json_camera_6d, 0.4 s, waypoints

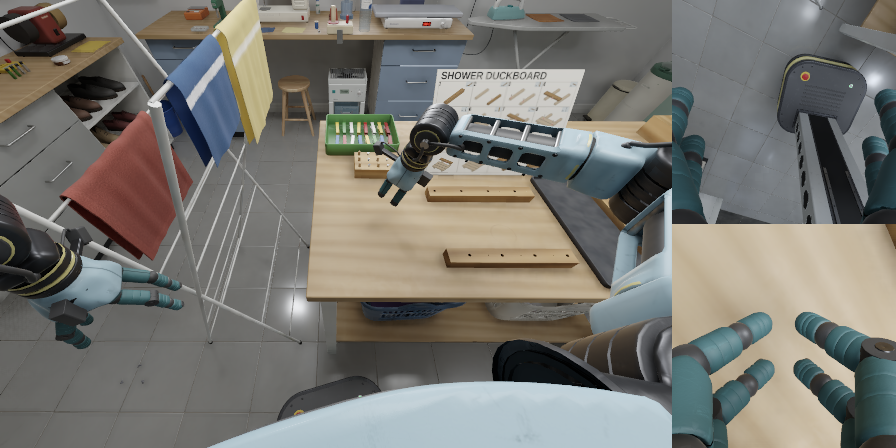R 144 -79 633, -13 40 91, 57 -72 40, 14, tips 19 -15 131, 19 15 131, -19 14 131, -19 -15 131. L -331 141 394, 0 60 80, 90 -35 26, 112, tips 19 66 131, 19 -66 131, -19 -66 131, -19 66 131. Base. Head -14 53. Camera 553, 0 -61 -80
{"right": {"position": [0.144, -0.079, 0.633], "rotation": [-0.813, -0.568, 0.128, 0.567, -0.721, 0.398], "gripper": 0.014, "thumb": [0.019, -0.015, 0.131], "index": [0.019, 0.015, 0.131], "middle": [-0.019, 0.014, 0.131], "ring": [-0.019, -0.015, 0.131]}, "left": {"position": [-0.331, 0.141, 0.394], "rotation": [-0.436, -0.718, 0.543, 0.900, -0.346, 0.265], "gripper": 0.112, "thumb": [0.019, 0.066, 0.131], "index": [0.019, -0.066, 0.131], "middle": [-0.019, -0.066, 0.131], "ring": [-0.019, 0.066, 0.131]}, "base": [0.000, 0.000, 0.000], "head": [-0.249, 0.918]}

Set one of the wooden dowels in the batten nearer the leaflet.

{"right": {"position": [0.165, -0.143, 0.683], "rotation": [-0.549, -0.818, 0.171, 0.827, -0.501, 0.256], "gripper": 0.014, "thumb": [0.019, -0.015, 0.131], "index": [0.019, 0.015, 0.131], "middle": [-0.019, 0.015, 0.132], "ring": [-0.019, -0.015, 0.131]}, "left": {"position": [-0.331, 0.141, 0.394], "rotation": [-0.436, -0.718, 0.542, 0.900, -0.345, 0.266], "gripper": 0.112, "thumb": [0.019, 0.066, 0.131], "index": [0.019, -0.066, 0.131], "middle": [-0.019, -0.066, 0.131], "ring": [-0.019, 0.066, 0.131]}, "base": [0.000, 0.000, 0.000], "head": [-0.248, 0.918]}
